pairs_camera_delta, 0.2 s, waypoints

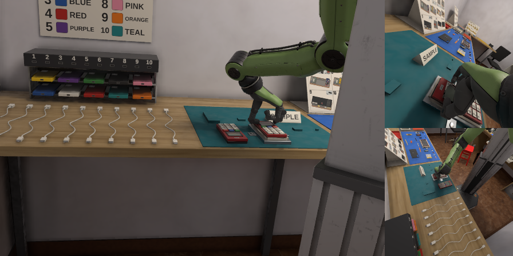R 232 -9 1154, -3 92 38, 99 -3 14, 27, tips 16 19 106, 16 79 107, 7 44 74, -10 40 66. Base. Camera 355, 7 -95 -31

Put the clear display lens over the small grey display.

position x=+2 y=+0 z=+1 rotation rx=+0.3 ry=+0.0 rz=-0.7 grip=+7 thumb thumb_x=-1 thumb_y=-7 thumb_z=+1 index index_x=+1 index_y=+0 index_z=+0 middle middle_x=+0 middle_y=+0 middle_z=+1 ring ring_x=+0 ring_y=+0 ring_z=+0 | base forward=+0 left=+0 turn_left=+0.1
